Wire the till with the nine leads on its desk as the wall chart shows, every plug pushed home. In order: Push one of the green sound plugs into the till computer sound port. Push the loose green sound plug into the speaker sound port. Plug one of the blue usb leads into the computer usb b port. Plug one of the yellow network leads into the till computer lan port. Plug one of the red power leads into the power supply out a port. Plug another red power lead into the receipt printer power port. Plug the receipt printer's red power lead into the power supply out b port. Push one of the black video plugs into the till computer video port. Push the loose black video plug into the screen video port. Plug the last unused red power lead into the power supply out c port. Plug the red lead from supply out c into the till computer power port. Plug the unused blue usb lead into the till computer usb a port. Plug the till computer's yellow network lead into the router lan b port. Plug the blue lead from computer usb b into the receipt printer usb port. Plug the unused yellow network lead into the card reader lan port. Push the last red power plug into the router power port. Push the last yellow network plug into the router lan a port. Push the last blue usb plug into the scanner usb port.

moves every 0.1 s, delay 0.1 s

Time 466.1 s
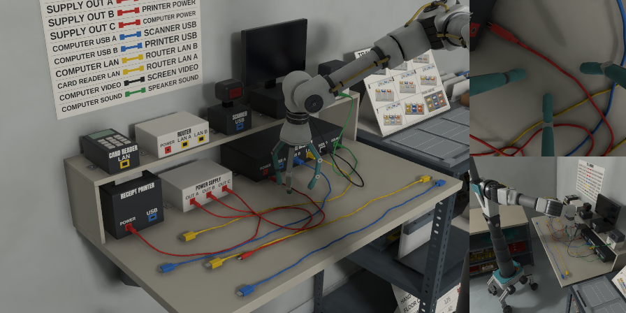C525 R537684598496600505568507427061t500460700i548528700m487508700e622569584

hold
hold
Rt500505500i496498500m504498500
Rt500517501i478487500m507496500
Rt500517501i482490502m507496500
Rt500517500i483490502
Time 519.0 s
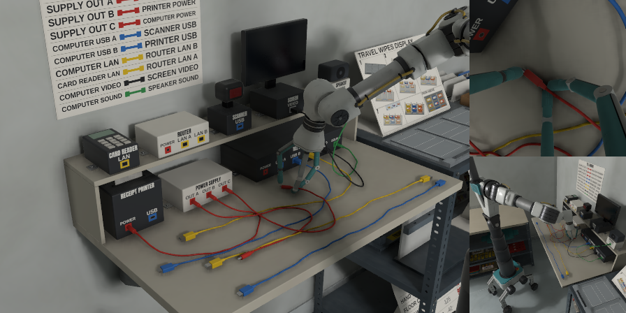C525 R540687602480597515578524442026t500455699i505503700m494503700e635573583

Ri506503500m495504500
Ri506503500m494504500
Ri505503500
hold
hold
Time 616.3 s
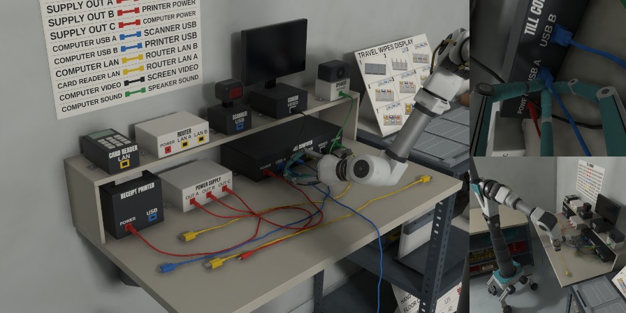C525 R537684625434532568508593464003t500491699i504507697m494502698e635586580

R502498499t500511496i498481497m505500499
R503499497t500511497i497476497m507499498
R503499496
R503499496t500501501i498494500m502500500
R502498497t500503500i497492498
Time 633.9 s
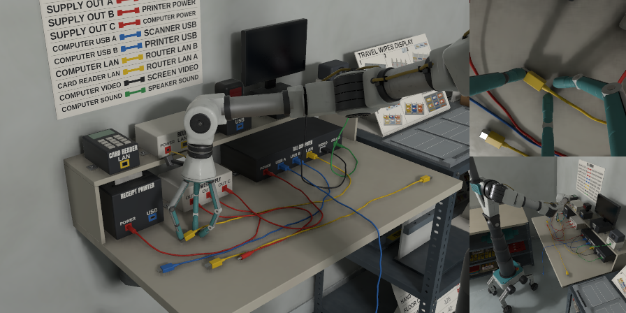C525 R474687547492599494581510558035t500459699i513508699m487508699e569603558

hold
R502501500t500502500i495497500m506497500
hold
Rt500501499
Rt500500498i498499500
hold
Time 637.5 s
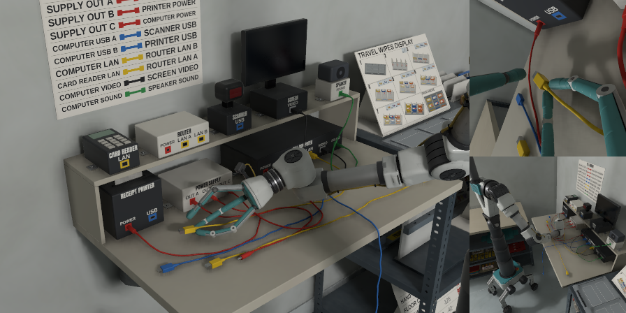C525 R476684545413537466535593513026t500460699i508504700m492505700e623637547

R501499499
hold
hold
hold
hold
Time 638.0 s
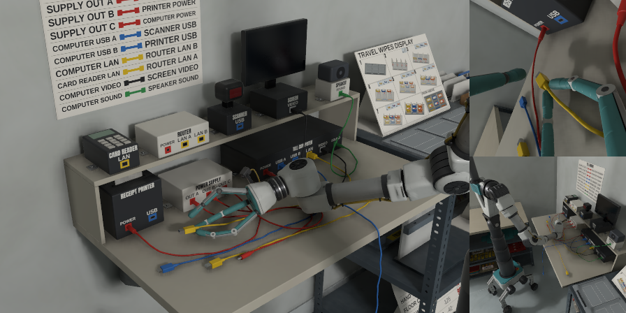C525 R476684546411531468529595510026t500460699i508504700m492505700e624642540

Rt500508501
Rt500505502
Rt500505502
Rt500507501
Rt500509500
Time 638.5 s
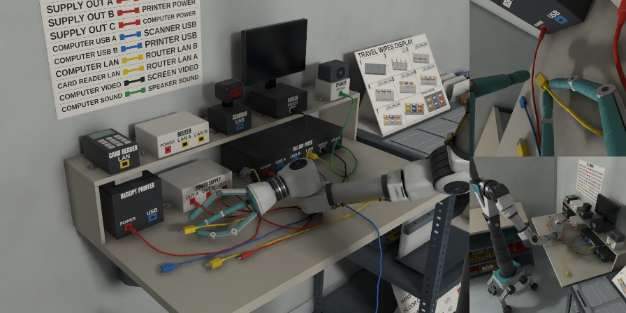C525 R476684546411531468529595510022t500466701i508504700m492504700e624642540

Rt500509499
Rt500509499
Rt500509499
Rt500508500
Rt500508499
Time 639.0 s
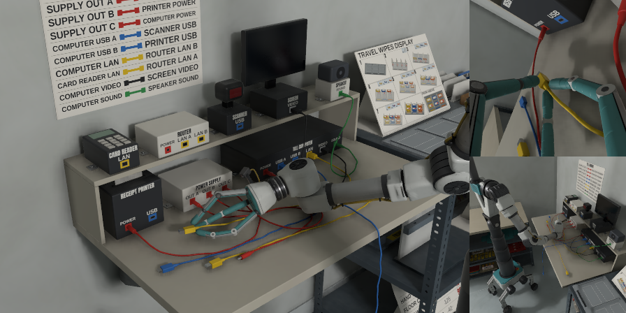C525 R476684546411531468529595510012t500482700i508504700m492505700e624642540

Rt500506499
hold
Rt500504500i499500500
Rt500504500i498500500m501499500
Rt500507500i493498499m506496499
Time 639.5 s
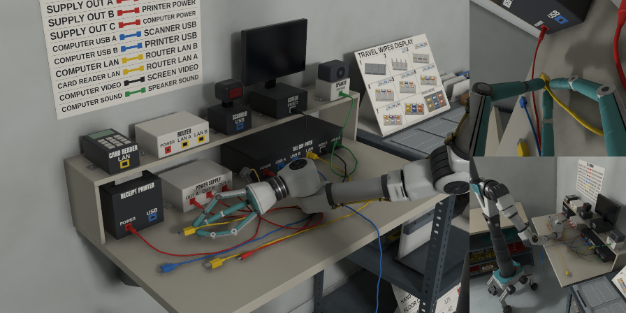C525 R476684546411531468529595510007t500490700i508505700m492505700e624642540

Rt500507499i493497499m507495499
Ri492496499m508495498
Rt500504498i492494497m509495497
Rt500502498i491493496m509495496
Rt500500498i493493496
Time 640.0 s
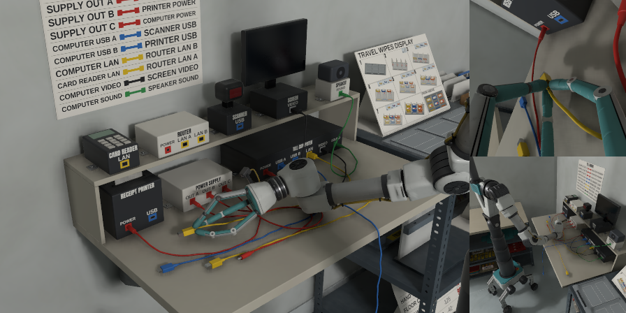C525 R476684546411531468529595510003t500492700i507504701m493503700e624642540

Rt500500498m508497496
hold
hold
hold
R502491499
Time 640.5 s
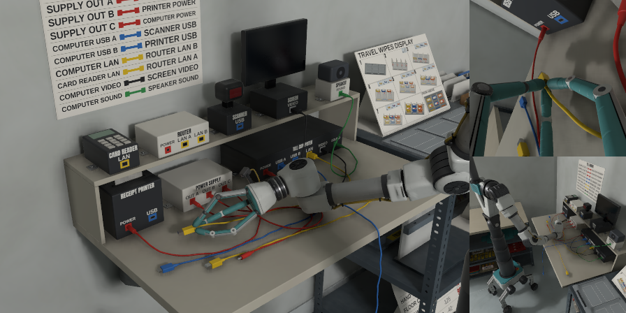C525 R476684546411531468529595510004t500489699i507501700m494501699e624642540

R505483500
R511478503
R516479504
R518483505
R516487504
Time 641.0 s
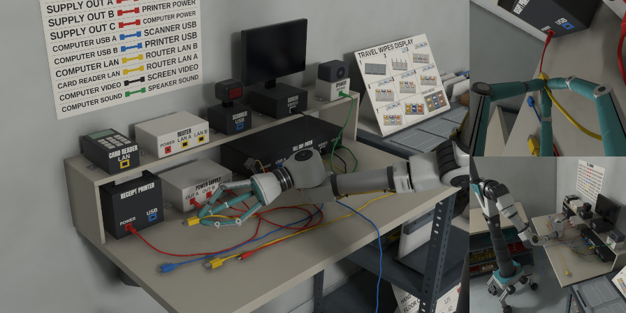C525 R481677547411532468530595511004t500489699i507501700m494501699e630639544

hold
hold
R501498499
hold
hold
R504495499500505501500
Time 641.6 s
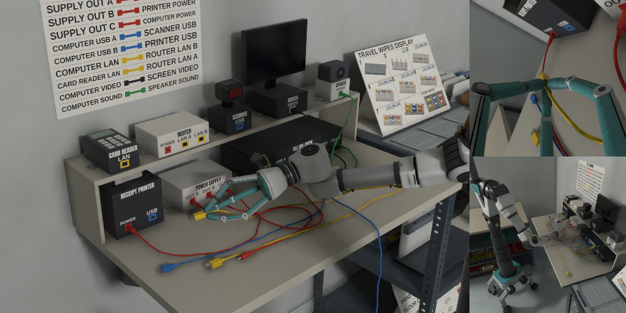C525 R483675548411531468530595510004t500489699i507501700m494501699e633638545

R508492500501510501500
R512487500501515502500
R515484501501519503500
R515482501501521503500
R514480501502522503500
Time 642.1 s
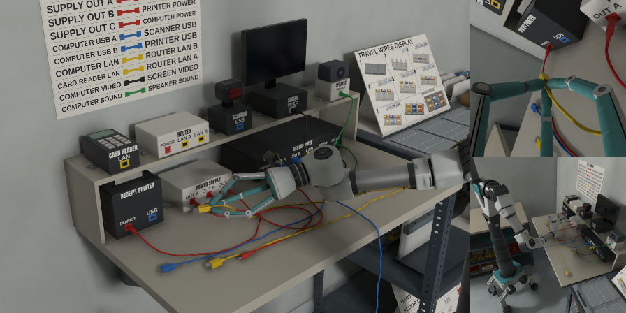C525 R488670550405529489529596505004t500489699i507501700m494501699e644637543

R513478500502522504500
R513478501501522504500
R512479503501523504500
R511480505501523503500
R508481506501523502500
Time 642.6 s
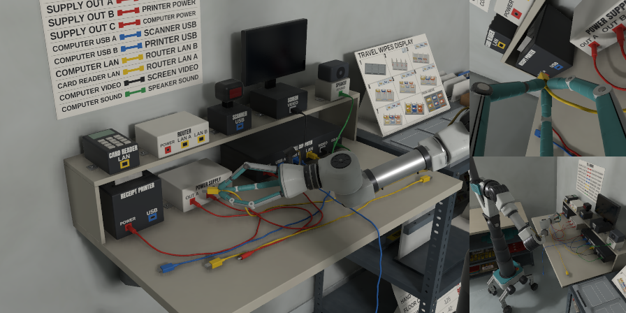C525 R493661554405524522524597498004t500489699i507501700m494501699e646623557

R504480508502523502500
R501480510502523502500
R499479511502523502500
R498478511502523502500
R498479511502523502500
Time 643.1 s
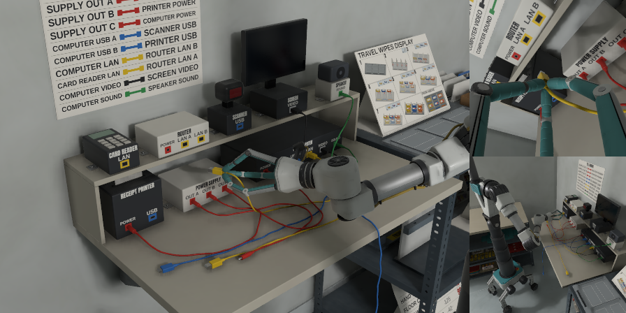C525 R494653561418521553520598492003t500489699i507501700m494501699e639633549

R497479511502523502500e467526474
R497480512502522502500
R493482514501520502500
R490486517501516502500
R487492519501511501500
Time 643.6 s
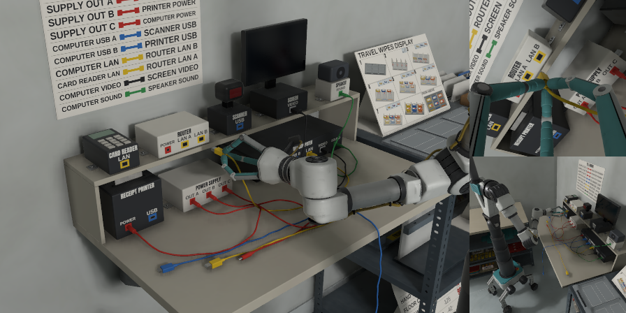C525 R494645568436518575514598489003t500489699i507501700m494502699e627642540

R487497518
R491500513500503500500
R496499506
hold
hold
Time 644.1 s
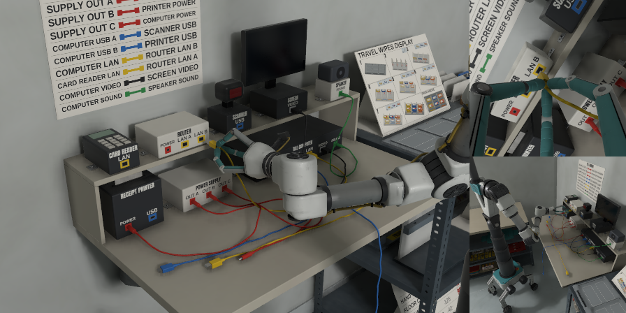C525 R490644575442517579513598488003t500489699i507501700m494502699e618644537

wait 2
R497498504
R493498509
R492498511500499499500
R493499508
R496499503
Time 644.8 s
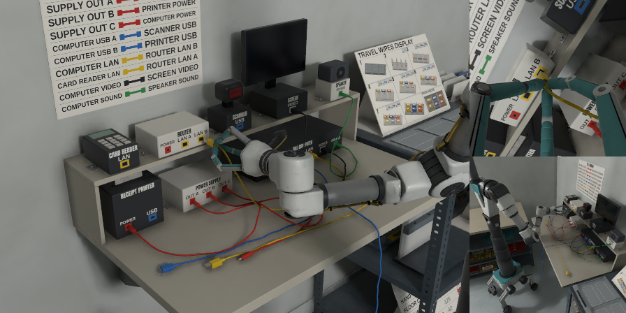C525 R488644577442517579513598488003t500489699i507501700m495502699e617643539

hold
R500498499
hold
hold
hold
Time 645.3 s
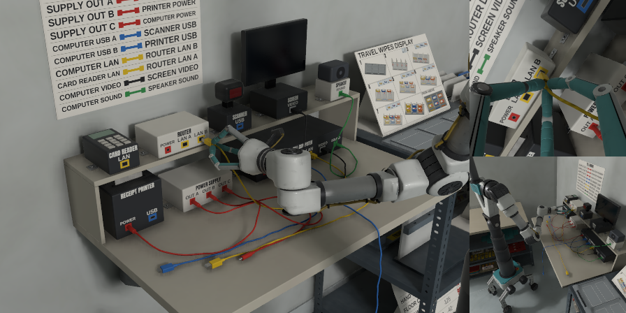C525 R487644579441518579514598488003t500489699i507501700m495502699e616643539

R498500500
R496501502
R496501502
R497500502
hold
R499498501
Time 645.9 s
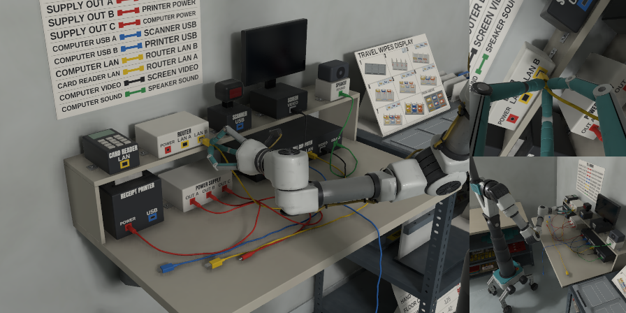C525 R485645580441518579514598488003t500489699i507501700m495502699e615642539

R499497501
R498497501
hold
hold
hold
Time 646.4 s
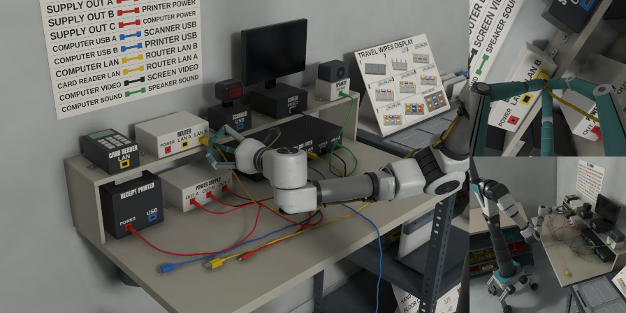C525 R485645580441518579514598488003t500489699i507501700m495502699e615642540

R500501501505501505500
R500502500509501509500
R500503500509500508500
hold
hold
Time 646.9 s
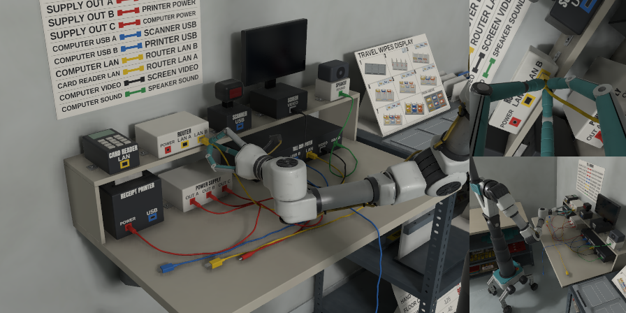C525 R485645581441508580507600496003t500489699i507501700m495502699e615643539

hold
hold
Rt500504501i494501497m504499498
Ri492503497m505498497
Rt500504502i490504497m507497497
Rt500504501i488501496m509494496
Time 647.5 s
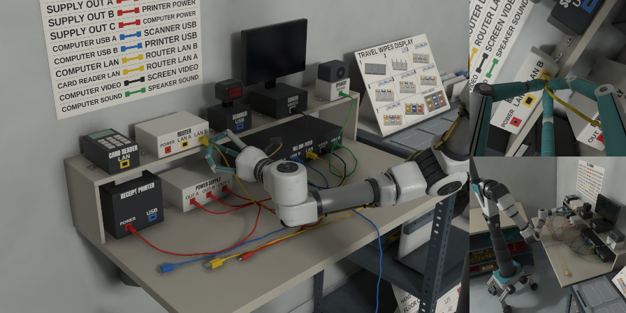C525 R485645581440506580506600497003t500490700i507504699m495504698e616643539

Rt500505500i490494496m510493496
Rt500504498i497493498
hold
Rt500497499i503493500m503500500
Rt500496499i502495500
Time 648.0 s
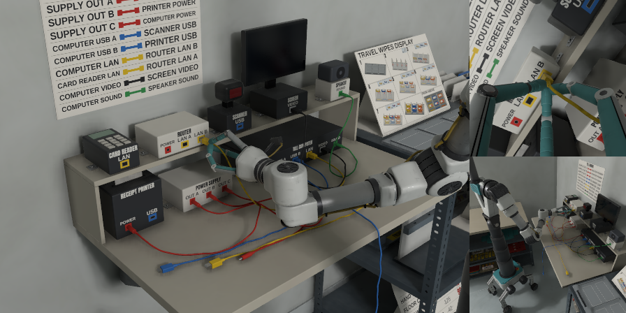C525 R485645581440505580505600497000t500492700i501506698m498499697e616643539

Rt500496499m500503501
Rt500499499i499497499
Rt500502499
Rt500506500
Rt500505501m501503500
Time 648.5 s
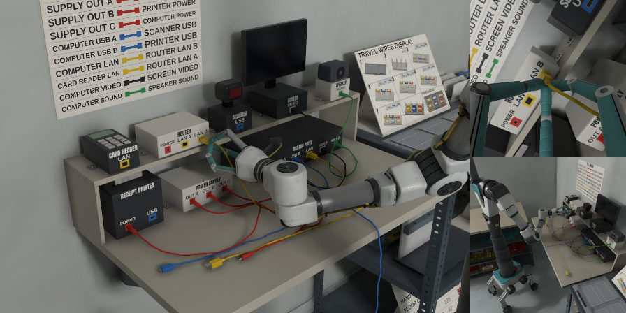C525 R485645581440506580506600497002t500488699i505505699m497499698e616643539

Rt500504501m501503500
Rt500503501m501501500
Rt500503500i496493497
Rt500502499i494489495
R498500501t500501498i492485494
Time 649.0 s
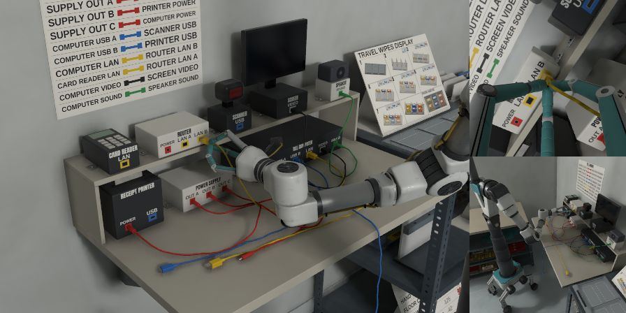C525 R485645580440505580505600497001t500492700i505506699m495502699e616643539

R497499501i490483493
R496499501t500503497i488483492m502500499
R496499501t500506497i487484493
R496499502t500510497i488486494
R497500502
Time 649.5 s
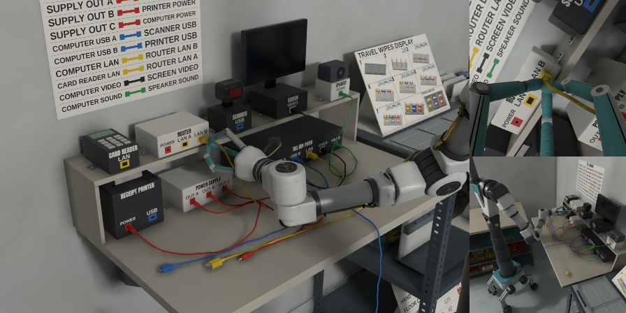C525 R484644581440505580505600498004t500488699i498496695m493504699e615643539

Rt500507501i506507503
Rt500510502i506506503
Rt500512501
Rt500510500
Rt500508497
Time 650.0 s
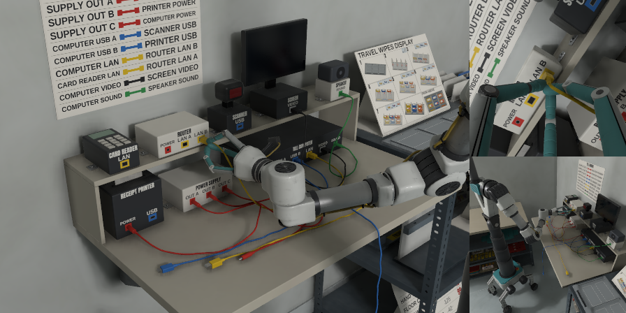C525 R483644580440505580505600498001t500494702i498502697m493509700e614643539

Rt500504495
Rt500498496i505499501
Rt500495496
Ri510501504
R500499499t500499501i508502503
